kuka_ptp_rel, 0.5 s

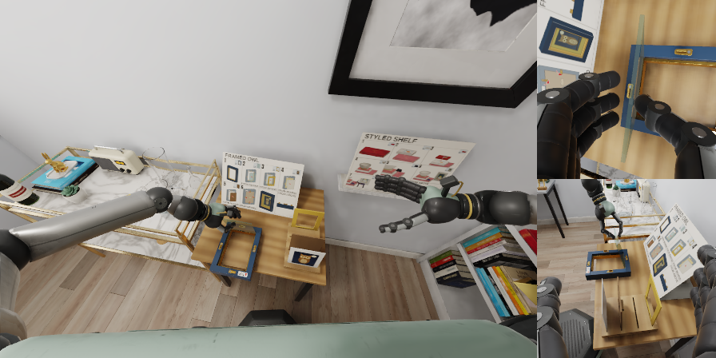R joints -36 62 45 116 -67 43 125, 399 -326 428, 30 89 -34, 95 -30 7, 126, tips 0 -75 145, 23 74 147, 0 74 147, -23 74 147. L joints 54 55 -82 107 -40 -13 111, 504 133 169, 26 -50 -83, -92 14 -37, 14, tips 0 17 144, 23 -15 146, 0 -14 146, -23 -14 146. Torso joints 907. Base. Camera 132 -3 843, 66 -2 -75, -3 -100 0

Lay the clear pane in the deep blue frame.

R: PTP_REL {A1 0.00, A2 -0.02, A3 0.09, A4 0.04, A5 -0.05, A6 0.02, A7 0.05}
L: PTP_REL {A1 0.00, A2 1.24, A3 -2.54, A4 3.02, A5 -0.07, A6 -3.11, A7 1.11}
L: GRIP(23.1)
L: SET_thumb({thumb_x 0.0, thumb_y 6.3, thumb_z -0.1})
L: SET_index({index_x 0.0, index_y -4.7, index_z 0.7})
L: SET_middle({middle_x 0.0, middle_y -5.1, middle_z 0.0})
L: SET_ring({ring_x 0.0, ring_y -6.2, ring_z 0.0})
